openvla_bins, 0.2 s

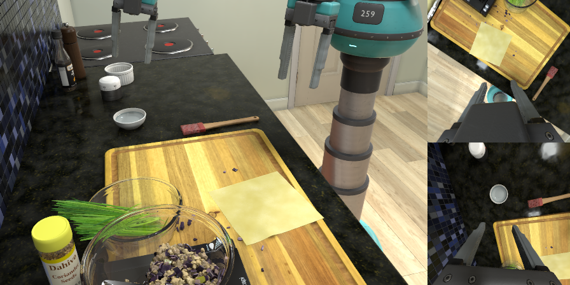R -180 -193 877, -18 83 53, 98 19 4, 61. L 158 -122 745, -11 89 44, -80 -34 50, 54. Camera 517, -2 -85 -53

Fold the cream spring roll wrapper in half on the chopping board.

129 142 118 133 100 121 180 130 138 130 117 134 145 152
